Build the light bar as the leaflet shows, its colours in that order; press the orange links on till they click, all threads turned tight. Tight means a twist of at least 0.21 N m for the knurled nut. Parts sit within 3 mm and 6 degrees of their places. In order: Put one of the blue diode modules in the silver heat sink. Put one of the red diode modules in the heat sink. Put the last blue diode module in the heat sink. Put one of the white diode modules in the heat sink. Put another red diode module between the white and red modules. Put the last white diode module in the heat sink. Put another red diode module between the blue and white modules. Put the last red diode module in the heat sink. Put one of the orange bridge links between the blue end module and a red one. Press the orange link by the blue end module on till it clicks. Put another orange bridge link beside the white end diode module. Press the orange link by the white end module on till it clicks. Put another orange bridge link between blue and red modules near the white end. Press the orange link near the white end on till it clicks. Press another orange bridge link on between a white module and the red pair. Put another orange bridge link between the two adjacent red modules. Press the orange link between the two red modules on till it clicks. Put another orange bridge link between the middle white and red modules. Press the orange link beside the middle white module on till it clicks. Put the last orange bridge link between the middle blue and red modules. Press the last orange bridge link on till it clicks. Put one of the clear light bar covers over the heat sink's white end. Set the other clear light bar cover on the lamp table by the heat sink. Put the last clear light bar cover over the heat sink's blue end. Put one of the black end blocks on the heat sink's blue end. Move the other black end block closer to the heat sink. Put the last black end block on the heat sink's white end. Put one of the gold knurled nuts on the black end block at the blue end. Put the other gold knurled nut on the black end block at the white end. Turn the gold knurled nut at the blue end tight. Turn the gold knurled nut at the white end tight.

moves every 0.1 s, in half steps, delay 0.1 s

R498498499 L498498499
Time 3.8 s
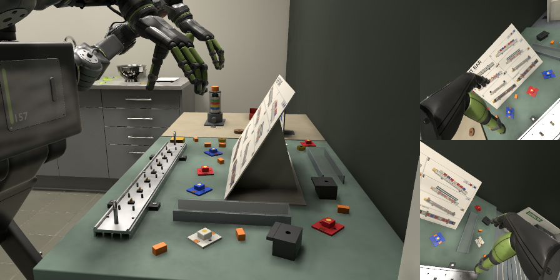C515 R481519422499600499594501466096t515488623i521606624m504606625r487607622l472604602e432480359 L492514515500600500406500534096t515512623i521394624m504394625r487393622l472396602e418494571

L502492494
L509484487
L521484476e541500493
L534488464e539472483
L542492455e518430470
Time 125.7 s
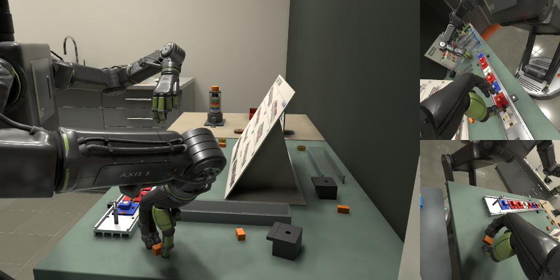C515 R476585385500600500437500578025t515527624i523567625m506567625r490540566l479539560e435524328 L462556519500600500514500599026t515474624i524433625m506433625r490459566l479461560e407533574

R498494499501504498500
Ri500494500m500495500
Rt500504500i500495500m500495500
Ri500495500m500495500
Rt500504500i500494500m500495500
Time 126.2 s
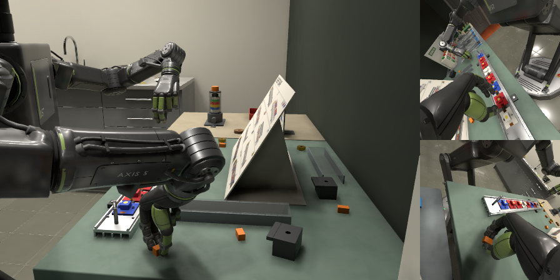C515 R476585385500600501439500579013t515532624i524560626m506560625r490540566l479539560e434523327 L462556519500600500514500599026t515474624i524433625m506433625r490459566l479461560e407533574

Rt500503499i500498499m500499499
Rt501511497i499495498m500496498r500500498l500500498
Rt502519493i498492496m500493496r500500497l501500497
Rt502521492i498491496m500491495r500500497
Ri498489496m499490496r500500497l501501497
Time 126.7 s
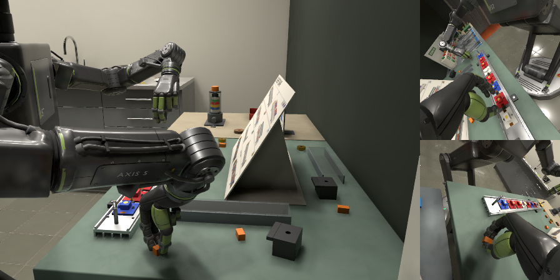C515 R476585385500600501439500579009t515534624i523558625m507559625r490540564l479539558e434523327 L462556519500600500514500599026t515474624i524433625m506433625r490459566l479461560e407533574

Rt502519493r500500497
Rr500500497l500500498
Rr500500497l500500498
hold
Rr500501497l500501498
hold
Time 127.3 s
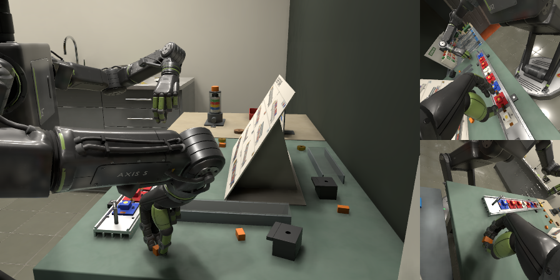C515 R476585385500600501439500579009t515534624i524558625m506558625r490540559l479540554e434523327 L462556519500600500514500599026t515474624i524433625m506433625r490459566l479461560e407533574

hold
R497484500r499501499l500501498
R497466503500498500500
R490446518500486500500
R480432535500472500500r500501499
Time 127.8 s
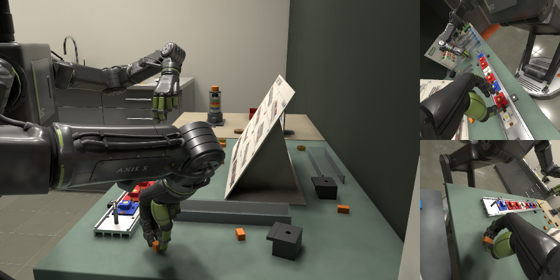C515 R476582385500600501438500579009t515534624i524558625m506558625r490542557l478542551e433523327 L462556519500600500514500599026t515474624i524433625m506433625r490459566l479461560e407533574

R468442557499462502500e538492520
R460460574499458502500e550498531
R456478581500454500500
R454490582500454500500
R453496584500454500500
